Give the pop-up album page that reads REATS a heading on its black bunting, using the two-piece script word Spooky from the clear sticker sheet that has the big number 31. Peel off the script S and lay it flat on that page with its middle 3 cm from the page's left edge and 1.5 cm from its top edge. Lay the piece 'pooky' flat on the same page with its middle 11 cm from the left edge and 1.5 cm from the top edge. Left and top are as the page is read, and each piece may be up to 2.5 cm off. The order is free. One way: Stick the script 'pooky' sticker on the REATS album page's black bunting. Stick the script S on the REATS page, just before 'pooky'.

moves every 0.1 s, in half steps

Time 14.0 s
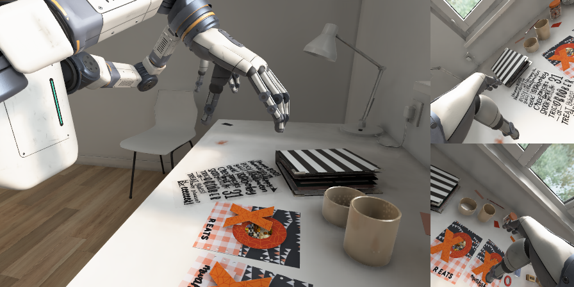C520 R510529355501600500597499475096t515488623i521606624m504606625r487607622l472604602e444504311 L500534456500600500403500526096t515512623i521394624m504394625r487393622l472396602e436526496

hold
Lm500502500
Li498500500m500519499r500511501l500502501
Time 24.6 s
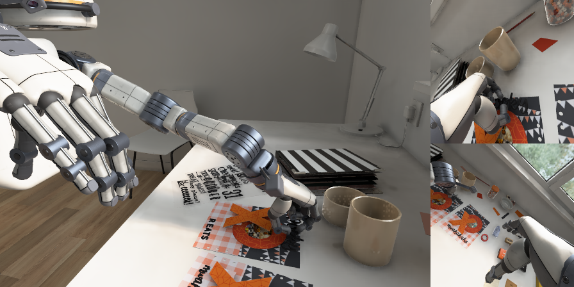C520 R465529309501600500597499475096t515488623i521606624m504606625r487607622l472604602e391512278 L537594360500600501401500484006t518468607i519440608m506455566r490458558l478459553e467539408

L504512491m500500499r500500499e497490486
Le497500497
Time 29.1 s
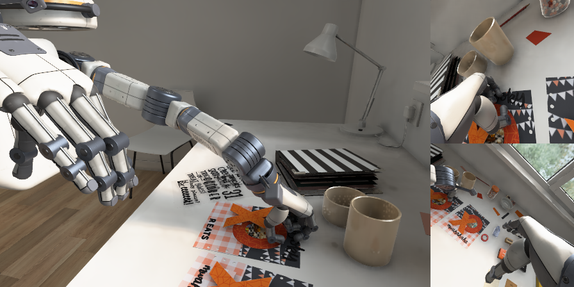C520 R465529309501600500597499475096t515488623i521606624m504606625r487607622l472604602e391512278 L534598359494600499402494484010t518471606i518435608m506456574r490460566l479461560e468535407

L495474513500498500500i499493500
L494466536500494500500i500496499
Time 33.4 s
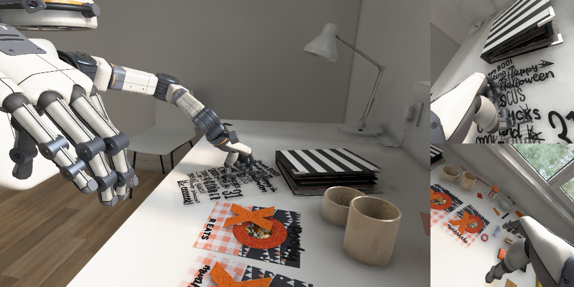C520 R465529309501600500597499475096t515488623i521606624m504606625r487607622l472604602e391512278 L517598435500600499415500448014t517474606i517433608m506456574r490460566l479461560e458534479

Li501505500
Li499500500
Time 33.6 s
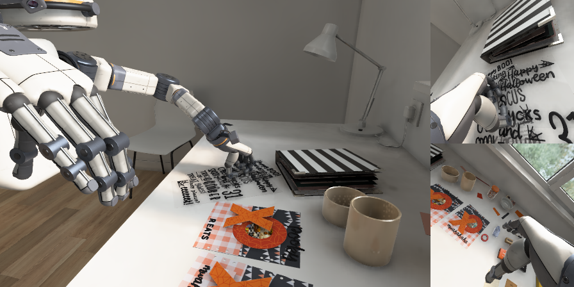C520 R465529309501600500597499475096t515488623i521606624m504606625r487607622l472604602e391512278 L517598435500600499415500448011t517471606i518434608m506456574r490460566l479461560e458534479

Lt500503500i499500500
Lt499501499i500503499m500500499r500500499l500500499
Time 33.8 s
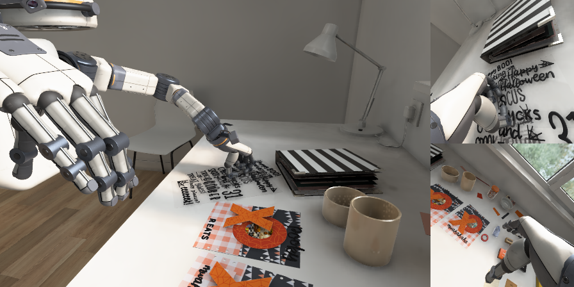C520 R465529309501600500597499475096t515488623i521606624m504606625r487607622l472604602e391512278 L517598435500600499415500448012t517472606i517434607m506456574r490460566l479461560e458534478

Lt500500499i501504499m500500497r500500497l500500497
Ll501500497
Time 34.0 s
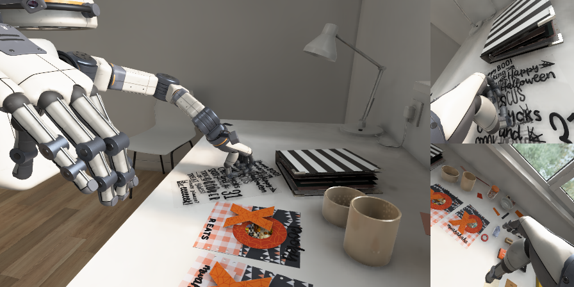C520 R465529309501600500597499475096t515488623i521606624m504606625r487607622l472604602e391512278 L517598435500600499415500448012t517472606i518435607m506456572r490460564l479461558e458534478

Lt500497500i500504499m500500497r500500497
Li500504499m500500497r500500497l501499497
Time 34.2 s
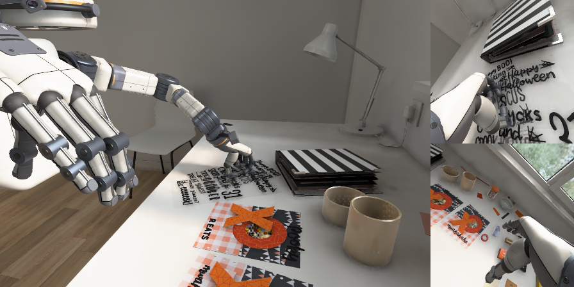C520 R465529309501600500597499475096t515488623i521606624m504606625r487607622l472604602e391512278 L517598435500600499415500448011t517472606i518435607m506456571r490460563l479461556e458534478

Lm500500497r500500497
Lm500500497r500500497l500500498
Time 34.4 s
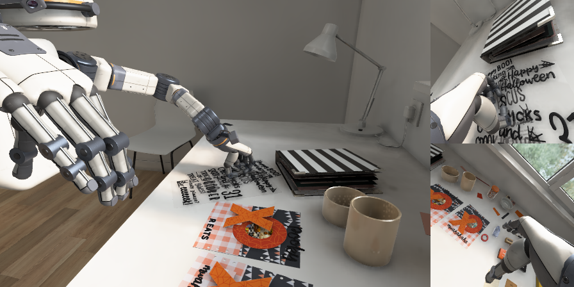C520 R465529309501600500597499475096t515488623i521606624m504606625r487607622l472604602e391512278 L517598435500600499415500448011t517472606i517435608m506456569r490460561l479460554e458534478

Lm500500497r500499497l500499498
hold
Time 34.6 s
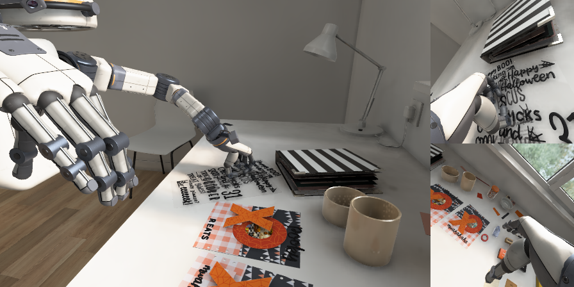C520 R465529309501600500597499475096t515488623i521606624m504606625r487607622l472604602e391512278 L517598435500600499415500448011t517472606i517435608m506456567r491460559l479460554e458534478

Lm500499497l500499499
L500502500502500498500r499499499l500499499
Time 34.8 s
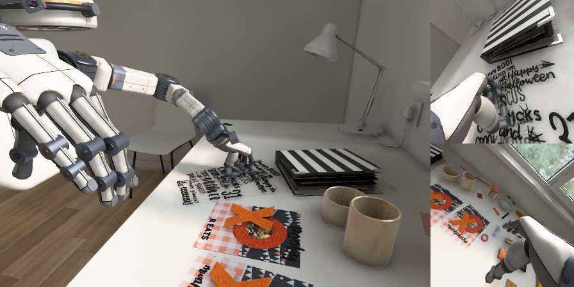C520 R465529309501600500597499475096t515488623i521606624m504606625r487607622l472604602e391512278 L517598435500600499415500448011t517472606i517435608m506456566r491459558l479459553e458534478

L500502500505500493500
L498502500508500490500
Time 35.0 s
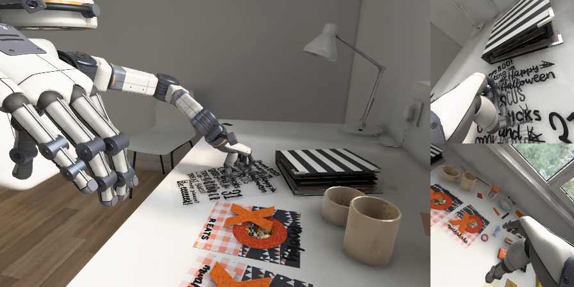C520 R465529309501600500597499475096t515488623i521606624m504606625r487607622l472604602e391512278 L517598435504600502415504448012t517472606i517435608m506455564r490458558l479459552e458534478

L498502500510502488500
L498498500506500490500
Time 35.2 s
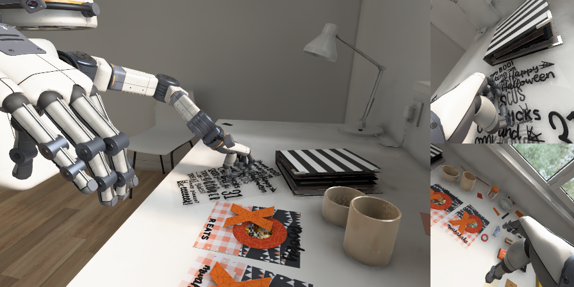C520 R465529309501600500597499475096t515488623i521606624m504606625r487607622l472604602e391512278 L517598435507600504415508448012t517472606i517435608m506455564r490458558l479459552e458535478

L500496500
L502490500500500502500
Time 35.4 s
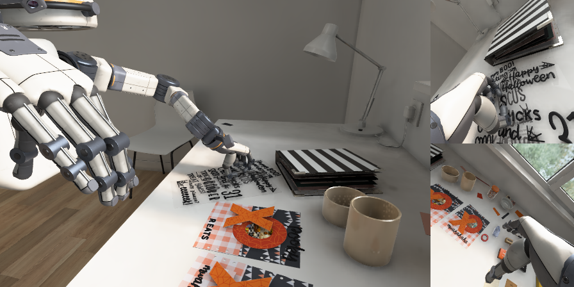C520 R465529309501600500597499475096t515488623i521606624m504606625r487607622l472604602e391512278 L517597435508600505415510448012t517472606i517435608m506455564r490458558l479459552e458535478

L502482502495500507500
L500476502492500510500t500499499m500500501
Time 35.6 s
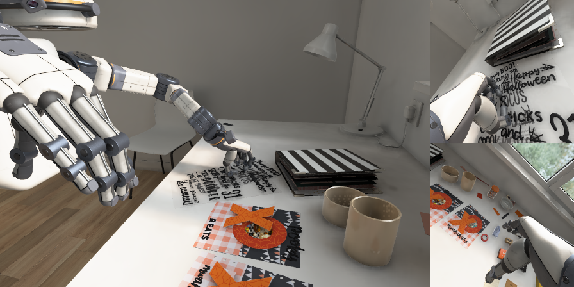C520 R465529309501600500597499475096t515488623i521606624m504606625r487607622l472604602e391512278 L517595435505600503415506448012t517472607i517435608m506455564r490458558l479459552e458534478

L500476502492500512500i501503499m500501502r500500501l500501501
L502480500m500501503r500500502l500501502
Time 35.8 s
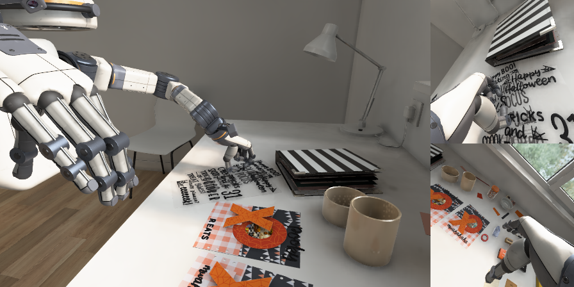C520 R465529309501600500597499475096t515488623i521606624m504606625r487607622l472604602e391512278 L517592435501600500415501448011t517472606i518435608m506456566r490458558l478459553e458532479

L502490500499500504500
hold
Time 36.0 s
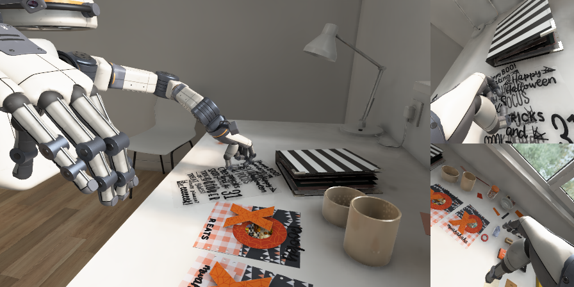C520 R465529309501600500597499475096t515488623i521606624m504606625r487607622l472604602e391512278 L517592435500600500415500448011t517472606i518435608m506456567r490458560l478459554e458532479

hold
L500492490500502500500
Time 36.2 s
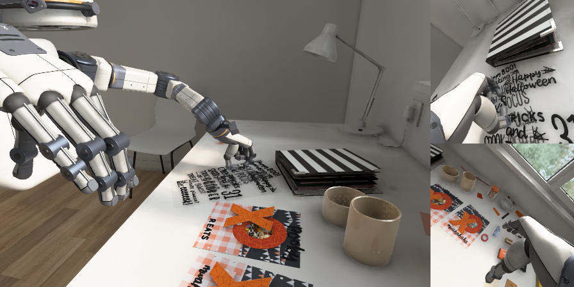C520 R465529309501600500597499475096t515488623i521606624m504606625r487607622l472604602e391512278 L517592435500600500415500448011t517472606i518435608m506456567r490458560l478459554e458532479

L501486475500506500500
L507484456500510500500
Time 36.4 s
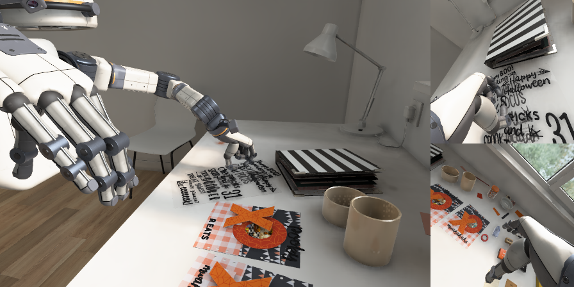C520 R465529309501600500597499475096t515488623i521606624m504606625r487607622l472604602e391512278 L517590431500600500413500450011t517472606i518435608m506456567r490458560l478459554e459532478

L513486436500514500500
L519488418500518500500
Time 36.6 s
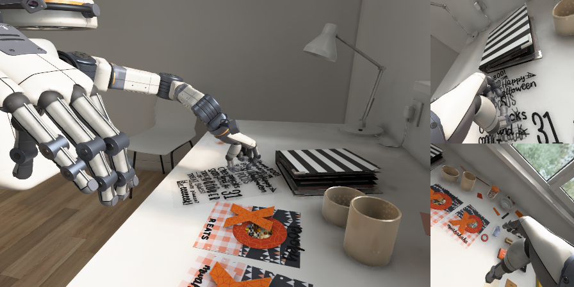C520 R465529309501600500597499475096t515488623i521606624m504606625r487607622l472604602e391512278 L518589425500600500411500454011t517472606i518435608m506456567r490458560l478459554e462532474

L525490410500520500500e538502440
L532494405500520500500e538500432
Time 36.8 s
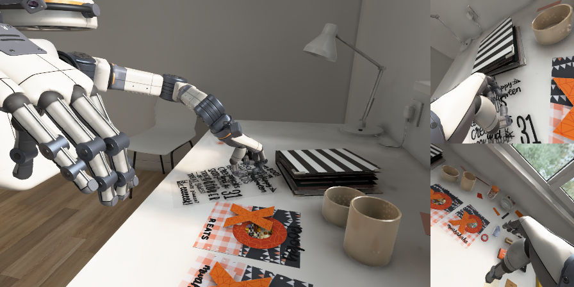C520 R465529309501600500597499475096t515488623i521606624m504606625r487607622l472604602e391512278 L522587413500600500407500463011t517472606i518435608m506456567r490458560l478459554e466533468

L537498408500520500500e532504430
L540500411500522500500e527500429
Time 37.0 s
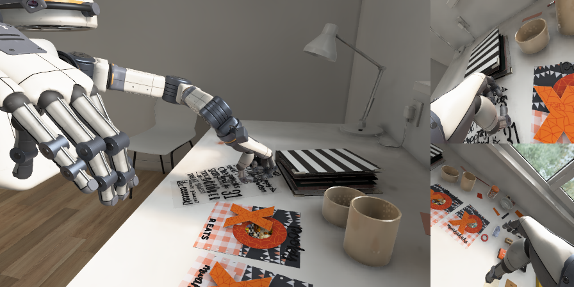C520 R465529309501600500597499475096t515488623i521606624m504606625r487607622l472604602e391512278 L526587403499600500405499470011t517472606i518435608m506456567r490458560l478459554e470533459

L544502413500522498500
L551508413500520498500l501500501
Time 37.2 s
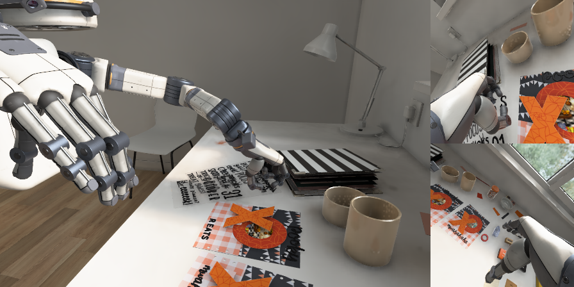C520 R465529309501600500597499475096t515488623i521606624m504606625r487607622l472604602e391512278 L531588393500600501402500478011t517472606i518435608m506456567r490458560l478459554e473533451

L552512421498520500500i500504498l501500500
L549518432498518500500t500497499i500505498m500500499r500500499
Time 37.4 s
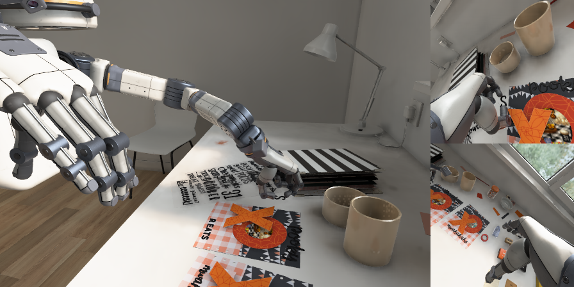C520 R465529309501600500597499475096t515488623i521606624m504606625r487607622l472604602e391512278 L536589385499600500401499486011t517472606i518435608m506456567r490458560l479459554e474533441

L544522447500514498500l500500499
L532526466500510498500i501506498m500499498r500499498l500500499
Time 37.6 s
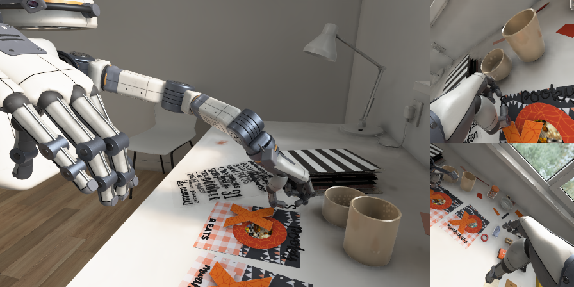C520 R465529309501600500597499475096t515488623i521606624m504606625r487607622l472604602e391512278 L541592379499600501400499490011t517472607i517435608m506456566r490458559l478459554e474534433

L517524484t500496498l500499499
L507518496500502498500
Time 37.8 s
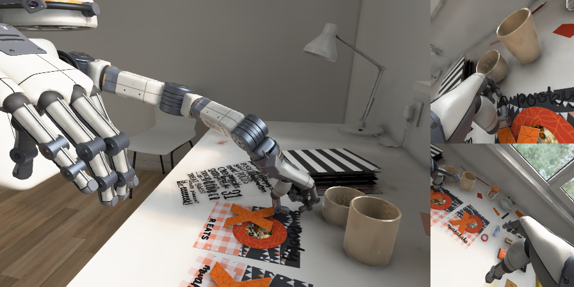C520 R465529309501600500597499475096t515488623i521606624m504606625r487607622l472604602e391512278 L542594378499600500400499492012t517472607i517436608m506455565r490458558l478459553e474535429

Lt500497498i501504498
Lt500498499m500501501r500501501l501501501
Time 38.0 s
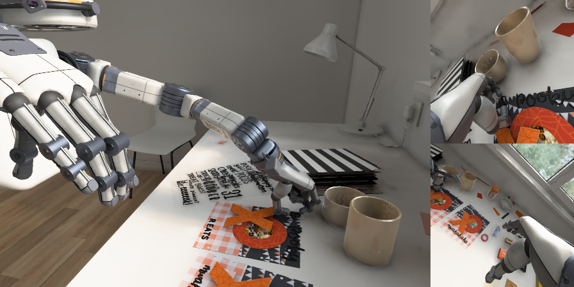C520 R465529309501600500597499475096t515488623i521606624m504606625r487607622l472604602e391512278 L542595378500600501400500492012t517472607i518435608m506455565r490458558l478459553e474535429

Lm500501502
L500500500r500501502
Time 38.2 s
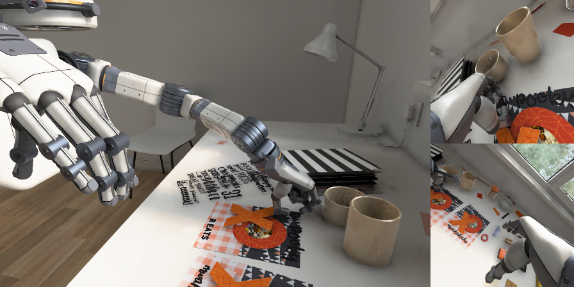C520 R465529309501600500597499475096t515488623i521606624m504606625r487607622l472604602e391512278 L542595378500600501400500492011t517472607i518436608m506456566r490458559l479460554e474535429

L500504500l500500501
L500508500
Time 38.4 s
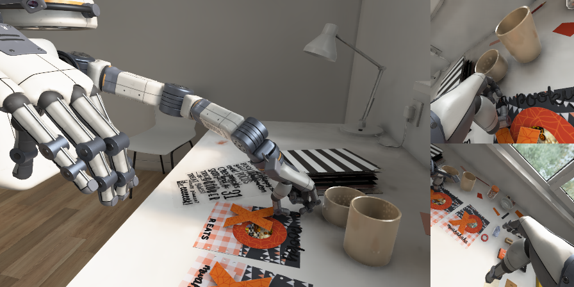C520 R465529309501600500597499475096t515488623i521606624m504606625r487607622l472604602e391512278 L542595378500600501400500492011t517472607i518436608m506456567r490459560l479460554e474535429

L500510500
L500510500
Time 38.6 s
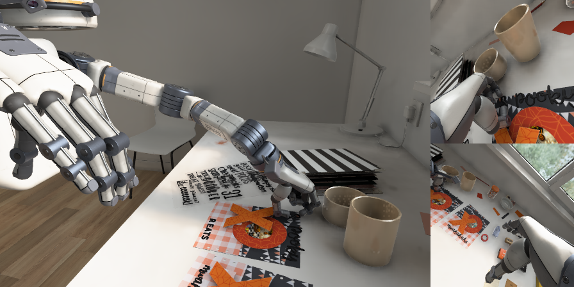C520 R465529309501600500597499475096t515488623i521606624m504606625r487607622l472604602e391512278 L542596378500600500400500492011t517472607i518436608m506456567r490459560l478460554e474536428

L500510500
L500510500
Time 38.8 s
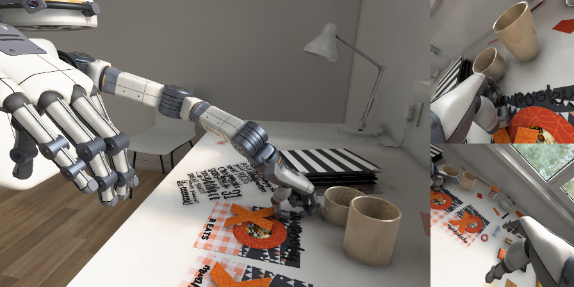C520 R465529309501600500597499475096t515488623i521606624m504606625r487607622l472604602e391512278 L542597378500600500400500492011t517472607i518436608m506456567r490459560l478460554e473536428

L500510500
L500508500
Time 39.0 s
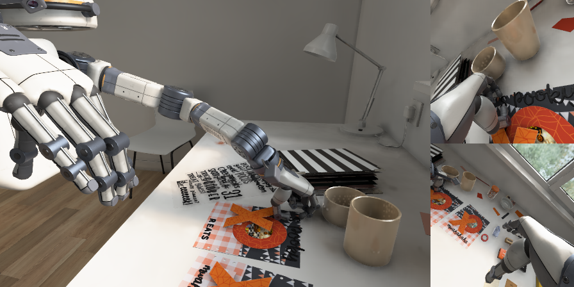C520 R465529309501600500597499475096t515488623i521606624m504606625r487607622l472604602e391512278 L542598378500600500400500492011t517472607i518436608m506456567r490459560l478460554e473537428

L500506500
L500500500
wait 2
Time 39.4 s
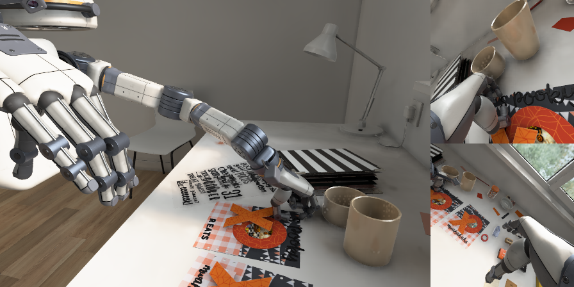C520 R465529309501600500597499475096t515488623i521606624m504606625r487607622l472604602e391512278 L542598378500600500400500492011t517472607i518436608m506456567r490459560l478460554e473537428

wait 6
Lt500499499i500502499
L500498500t500500499i500501500
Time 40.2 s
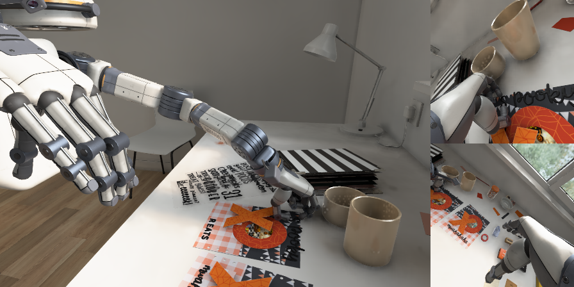C520 R465529309501600500597499475096t515488623i521606624m504606625r487607622l472604602e391512278 L542598378500600500400500492011t517472607i518436608m506456567r490459560l478460554e473537428

L502496500t500502500i500498500
Lt500503501i500497500
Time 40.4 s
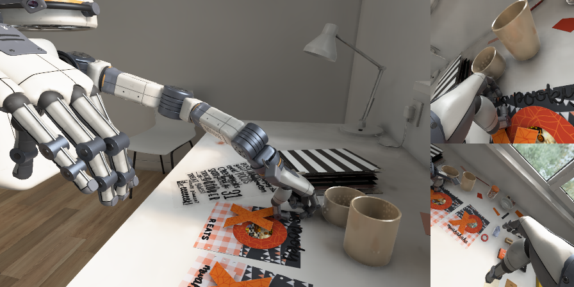C520 R465529309501600500597499475096t515488623i521606624m504606625r487607622l472604602e391512278 L542598378500600500400500492013t517473607i518435608m506456567r490459560l478460554e473537428

L500496500t500502500i500496500m500500501r500500501l500500501
L498494500m500500504r500500502l500500502
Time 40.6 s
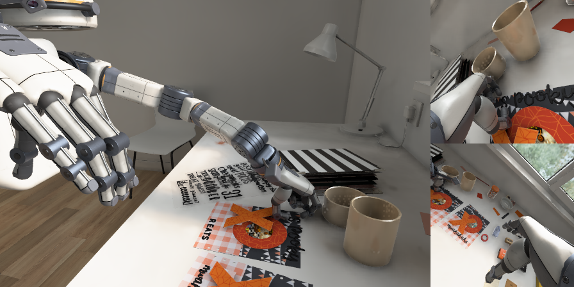C520 R465529309501600500597499475096t515488623i521606624m504606625r487607622l472604602e391512278 L542597378500600500400500492015t517475607i518432608m506456568r490459561l478460555e473537428

L494494499499500504500m500500505
L487496499500500508500m500500505r500500502l500500502
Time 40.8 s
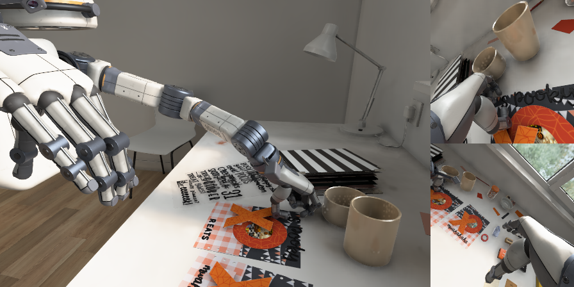C520 R465529309501600500597499475096t515488623i521606624m504606625r487607622l472604602e391512278 L541597378498600500400498492016t517474606i518431608m506456571r490459562l478460556e473536428

L484500500500500508500r500500502
L485504499500500508500m500500502r500500502l500500502
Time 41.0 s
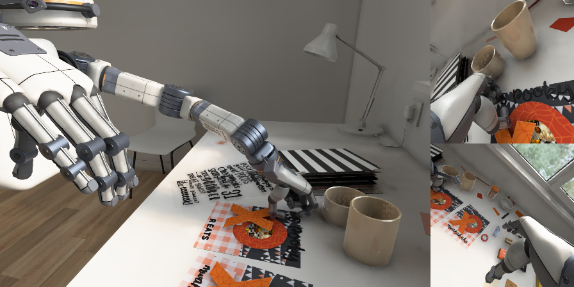C520 R465529309501600500597499475096t515488623i521606624m504606625r487607622l472604602e391512278 L539597378495600500400495492016t517474606i518431608m506456573r490459563l478460557e473536429

L492508500499500506500r500500502
L498510498
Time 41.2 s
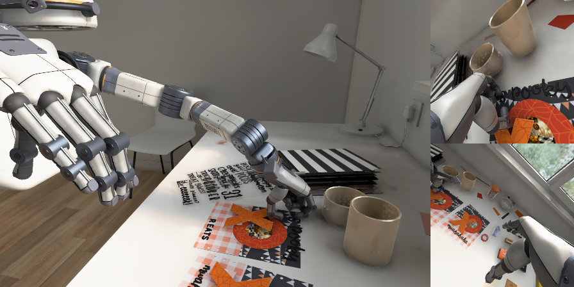C520 R465529309501600500597499475096t515488623i521606624m504606625r487607622l472604602e391512278 L539598378493600500401493492016t517475606i518432608m506456574r490459565l478460558e473536428

Lr500501501l501501501
Li499500500r500501501
hold
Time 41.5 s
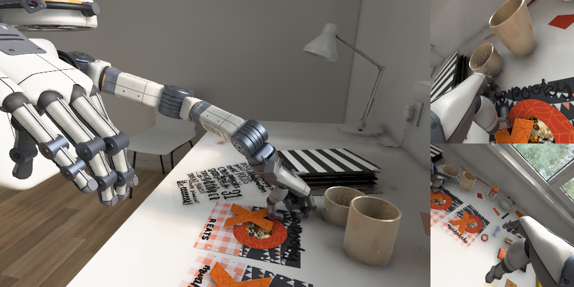C520 R465529309501600500597499475096t515488623i521606624m504606625r487607622l472604602e391512278 L539598378493600500401493492015t517475606i518432607m506456574r490460565l478461559e473537428

hold
L498504500
hold
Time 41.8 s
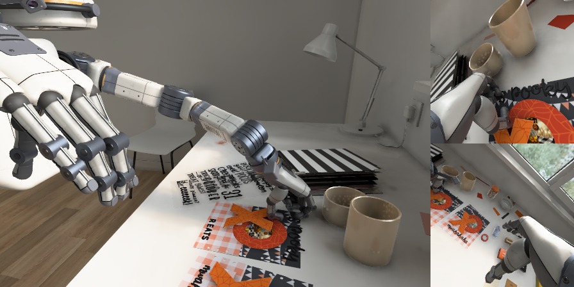C520 R465529309501600500597499475096t515488623i521606624m504606625r487607622l472604602e391512278 L539598378493600500401493492016t517475606i517432607m506456574r490460566l479461559e473537428

L498502500
L498492500
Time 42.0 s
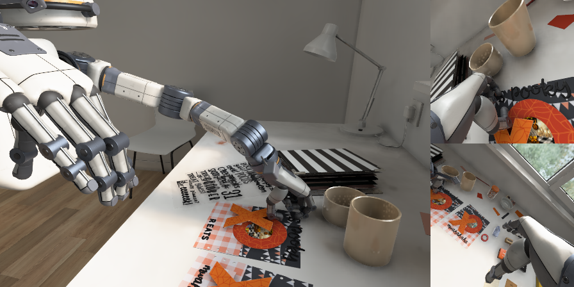C520 R465529309501600500597499475096t515488623i521606624m504606625r487607622l472604602e391512278 L538598378493600500401493492016t517475606i517432607m506456574r490460566l479461559e473537428

L498480502i500500501
L499464504
